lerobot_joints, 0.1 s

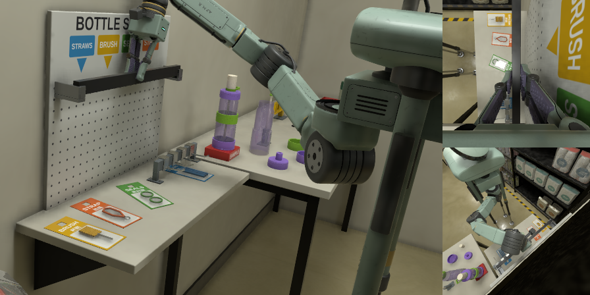R joints 47 108 -65 68 -62 110 -59, 768 -34 304, -2 34 -94, 100 7 0, 15. Torso joints 612. Base. Camera 43 972 508, 40 -87 -29, -88 -45 13
{"j1.pos": 47.3, "j2.pos": 107.9, "j3.pos": -65.1, "j4.pos": 67.7, "j5.pos": -61.6, "j6.pos": 109.8, "j7.pos": -59.2, "grip.pos": 12, "t1.pos": 611.7, "forward.pos": 0.0, "left.pos": 0.0, "turn_left.pos": 0.0}

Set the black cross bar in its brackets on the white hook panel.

{"j1.pos": 48.2, "j2.pos": 108.6, "j3.pos": -67.0, "j4.pos": 68.5, "j5.pos": -60.0, "j6.pos": 108.2, "j7.pos": -59.8, "grip.pos": 0, "t1.pos": 612.4, "forward.pos": 0.1, "left.pos": 0.0, "turn_left.pos": 0.0}
